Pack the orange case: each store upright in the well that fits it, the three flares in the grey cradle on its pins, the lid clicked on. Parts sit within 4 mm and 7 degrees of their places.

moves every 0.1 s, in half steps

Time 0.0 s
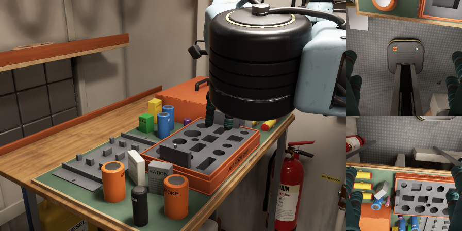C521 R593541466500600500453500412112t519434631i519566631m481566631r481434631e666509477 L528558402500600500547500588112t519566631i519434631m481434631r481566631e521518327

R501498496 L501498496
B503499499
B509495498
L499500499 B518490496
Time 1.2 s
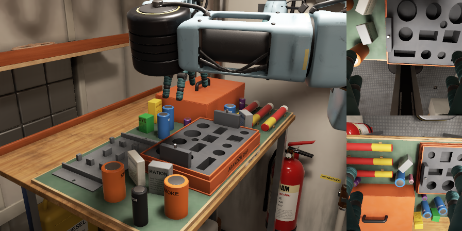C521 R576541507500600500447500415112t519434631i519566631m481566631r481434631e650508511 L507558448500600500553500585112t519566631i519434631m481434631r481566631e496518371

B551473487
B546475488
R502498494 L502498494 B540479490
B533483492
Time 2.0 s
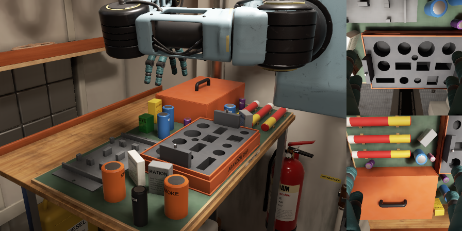C521 R567542533500600500443500418112t519434631i519566631m481566631r481434631e641509536 L496558477500600500557500582112t519566631i519434631m481434631r481566631e480518402

hold
hold
hold
hold
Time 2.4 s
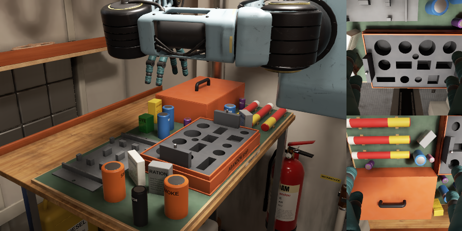C521 R568541532500600500443500418112t519434631i519566631m481566631r481434631e641509535 L496558476500600500557500582112t519566631i519434631m481434631r481566631e480518403

R498496499 L500496500
R502482494e500484500 L502484494e500486500
R503466492e500466500 L503466492e500468500
R502448494e499448502 L502448494e502450501
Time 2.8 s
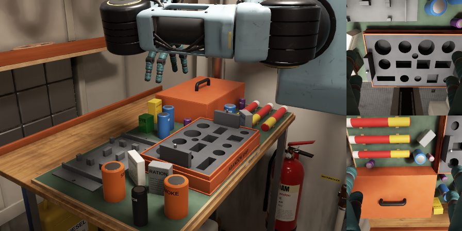C521 R568538532500600500443500418112t519434631i519566631m481566631r481434631e641507535 L496555476500600500557500582112t519566631i519434631m481434631r481566631e480516402

R501434496e497436500 L501434496e500438503
R501428498e494434501 L500430497e502436504
R501432498e497436500 L500434497e500438503
R500436497e497438500 L500436497e500440503
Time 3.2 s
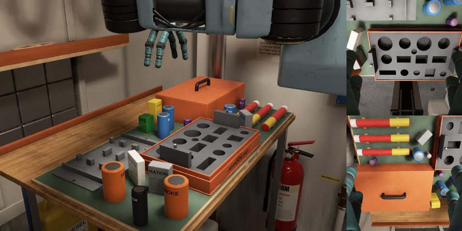C521 R568528532500600500443500418112t519434631i519566631m481566631r481434631e641497535 L496544476500600500557500582112t519566631i519434631m481434631r481566631e480506403

R501442496e497442500 L501442496e500444503
R501444496e497442500 L501444496e500446503
R501444496e500442500 L501444496e500446503
R501444496e500442500 L502446497e500446503
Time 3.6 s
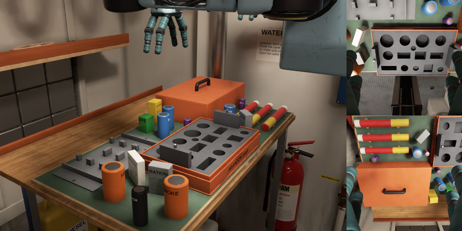C521 R568519532500600500443500418112t519434631i519566631m481566631r481434631e641488535 L496535476500600500557500582112t519566631i519434631m481434631r481566631e480497403

R501454496e500448500 L502454497e500450500
R502470497e500462500 L502470497e500462500
L501484496e500480503
hold
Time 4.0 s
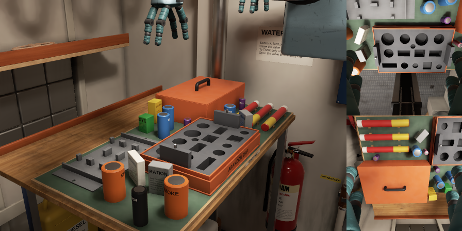C521 R568515532500600500443500418112t519434631i519566631m481566631r481434631e641482535 L496531476500600500557500582112t519566631i519434631m481434631r481566631e480491403

R500496497 L500496497
hold
hold
hold
R488506496500498500500t500503500i500497500m500497500r500503500 L500508483t500497500i500504500m500504500r500496500
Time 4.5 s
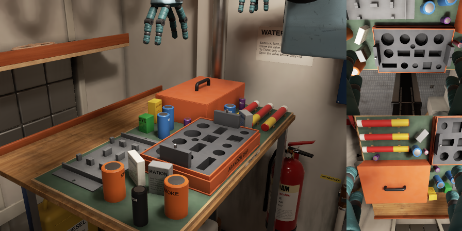C521 R568515532500600500443500418112t519434631i519566631m481566631r481434631e641481535 L496531476500600500557500582112t519566631i519434631m481434631r481566631e480491403

R474518498501492498500t500512500i500488500m500488500r500512500e477482508 L499522467500498500500t500488500i500512500m500512500r500488500
R450534501504480498500e458472514 L496544440500496500500t500488500i500512500m500512500r500488500
R429548503507468498500t500511500i500489500m500489500r500511500 L494564416500492500500t500489500i500511500m500511500r500489500
R413558504507458498500t500511499i500490499m500490499r500510499 L491580397500490500500t500489500i500511500m500511500r500489500
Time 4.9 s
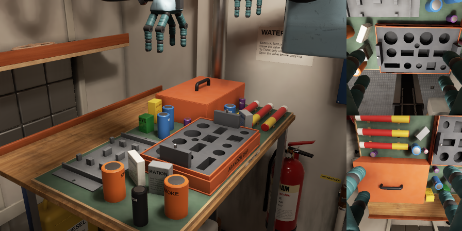C521 R562519533502600501450502413092t519446631i519554632m481554632r481446632e636477537 L496536469499600500555500583092t519554631i519446631m481446631r481554631e478494395

R406564503508454499500t500511500i500489500m500489500r500511500 L491592387500488500500t500489500i500511500m500511500r500489500
R403566504510450500500t500511500i500489500m500489500r500511500e407474516 L492596383498488499500t500489500i500511500m500511500r500489500
R403568504510450500500t500512500i500488500m500488500r500512500e401486514 L493598384498488499500t500489500i500511500m500511500r500489500
R404570507509448501500t500512500i500489500m500489500r500511500e401490510 L496602386498488499500t500489500i500511500m500511500r500489500
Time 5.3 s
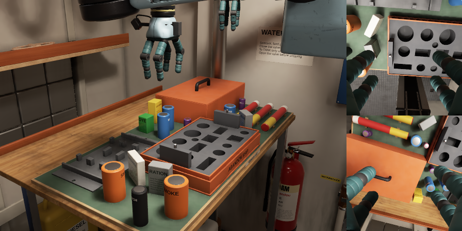C521 R547529534503600506474506404067t519460631i519542631m481542631r481458631e621472540 L494551452499600500550500587067t519541631i519458631m481458631r481542631e476501378

R404570507509448501500t500505500i500490500m500490500r500510500e399496506 L497604389498488499500t500488500i500511500m500511500r500489500
R404572507510448503500t500504500i500495500m500495500r500505500e403500501 L496608390498486499500t500489500i500512500m500512500r500488500
R406572506510448503500t500501500i500499500m500499500r500501500e404506497 L495610395500486500500t500495500i500506500m500506500r500494500
R406572506509448504500t500506499i500494499m500494499r500506499 L495614402500488500500t500496500i500505500m500505500r500495500
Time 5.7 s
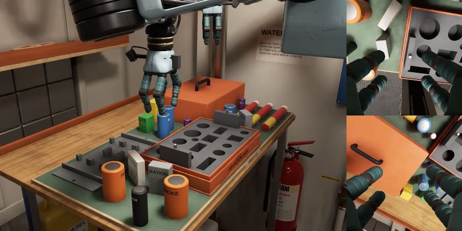C521 R531541536501599511501511401052t519467631i519534631m481534631r481466631e605471540 L492568435500600500543500590042t519528631i519470632m481470632r481530632e479506360

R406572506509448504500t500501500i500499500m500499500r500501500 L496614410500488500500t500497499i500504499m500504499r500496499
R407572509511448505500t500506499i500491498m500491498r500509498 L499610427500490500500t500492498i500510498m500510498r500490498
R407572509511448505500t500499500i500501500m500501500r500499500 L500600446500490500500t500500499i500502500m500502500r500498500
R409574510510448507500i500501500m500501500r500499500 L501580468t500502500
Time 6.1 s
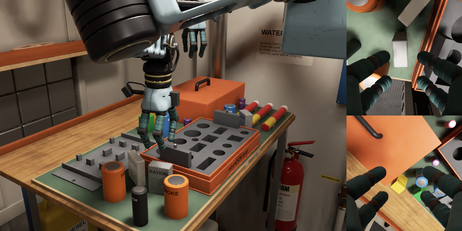C521 R516552537497599515528515405042t519471631i519529630m481529630r481471630e591475538 L492586423500600500538500593031t519523630i519476630m481476630r481524630e483509350

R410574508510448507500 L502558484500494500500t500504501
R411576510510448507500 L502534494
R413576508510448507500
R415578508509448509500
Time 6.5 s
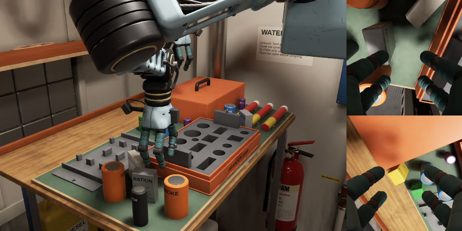C521 R503563539491598517550519415047t519469631i519532631m481532631r481468631e579482535 L491593421500600500535500594037t519527631i519474631m481474631r481526631e484512350

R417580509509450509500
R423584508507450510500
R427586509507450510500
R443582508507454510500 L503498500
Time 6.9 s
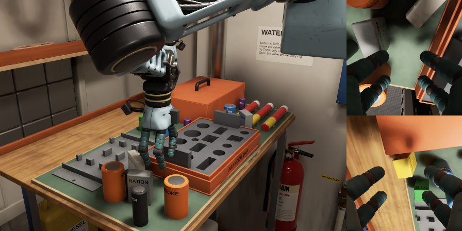C521 R489578540482597516572524435047t519469631i519532631m481532631r481468631e569493529 L491593421500600500535500594037t519527631i519473631m481473631r481527631e484512350

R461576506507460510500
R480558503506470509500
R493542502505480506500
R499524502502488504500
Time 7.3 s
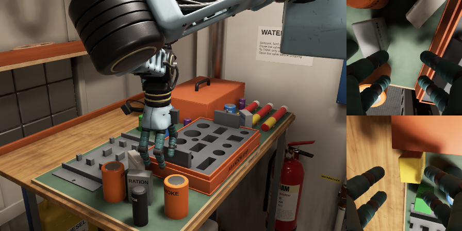C521 R483588540476596514582528450047t519469631i519532631m481532631r481468631e566502525 L491593421500600500535500594037t519527631i519473631m481473631r481527631e484512350

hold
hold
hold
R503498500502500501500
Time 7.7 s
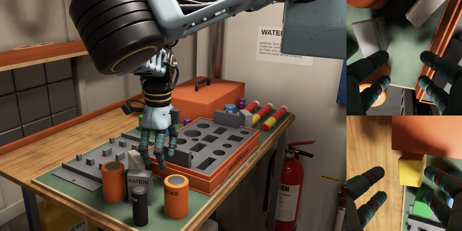C521 R483590541475596514583529452047t519469631i519532631m481532631r481468631e565503525 L492593421500600500535500594037t519527631i519473631m481473631r481527631e484512350

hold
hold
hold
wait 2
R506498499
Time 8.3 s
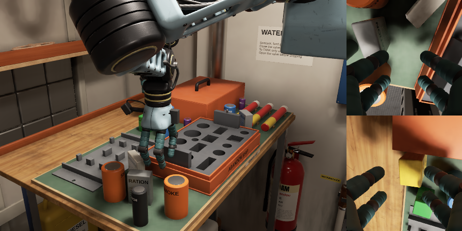C521 R483590541475596515583529453047t519469631i519532631m481532631r481468631e565503525 L491593421500600500535500594037t519527631i519473631m481473631r481527631e484512350

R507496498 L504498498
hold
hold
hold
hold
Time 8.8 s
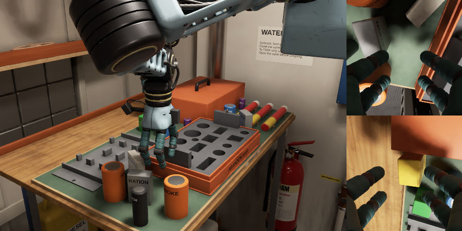C521 R483589541475596515583529453047t519469631i519532631m481532631r481468631e566502525 L492593421500600500535500594037t519527631i519473631m481473631r481527631e484512349

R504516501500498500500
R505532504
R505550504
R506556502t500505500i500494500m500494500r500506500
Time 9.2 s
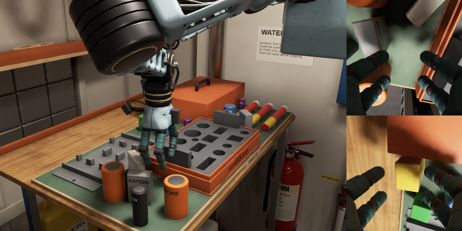C521 R483593541475596514583529453047t519469631i519532631m481532631r481468631e565505524 L492593421500600500535500594037t519527631i519473631m481473631r481527631e484512349

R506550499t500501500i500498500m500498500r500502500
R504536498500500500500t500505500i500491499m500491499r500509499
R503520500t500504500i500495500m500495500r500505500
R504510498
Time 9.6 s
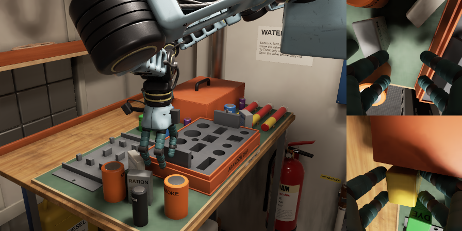C521 R483600541475596514584529453037t519473631i519526631m481526631r481474631e564510521 L492593421500600500535500594037t519527631i519473631m481473631r481527631e484512349

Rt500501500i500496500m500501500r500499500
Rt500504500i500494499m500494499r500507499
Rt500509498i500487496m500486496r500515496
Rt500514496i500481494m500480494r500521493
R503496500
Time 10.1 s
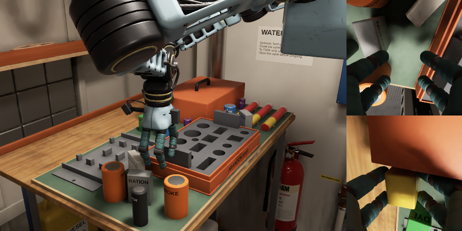C521 R484601541475596514584529453033t519475631i519524631m481524630r481475631e564511521 L492593421500600500535500594037t519527631i519473631m481473631r481527631e484512349

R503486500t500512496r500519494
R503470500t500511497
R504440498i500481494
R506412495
